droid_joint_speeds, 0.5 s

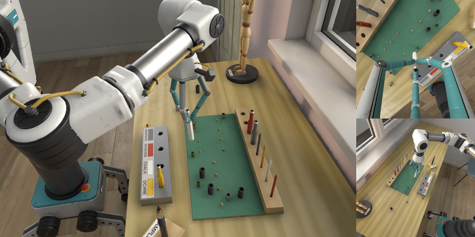R joints 89 53 -73 94 -95 101 31, 562 -249 900, 1 0 -100, -99 -15 -1, 5, tips 0 -8 198, 7 4 199, -9 6 199. Torso joints 264. Base. Camera 499 -843 1411, 4 76 -65, 99 -12 -8

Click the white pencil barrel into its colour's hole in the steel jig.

[-0.14, 0.45, 0.03, 0.54, 0.05, -0.11, -0.24, 1.00, 0.000, 0.000, 0.000, -0.002, 0.002, -0.001, 0.000, 0.000, 0.000, 0.000, 0.000, 0.000, 0.000]
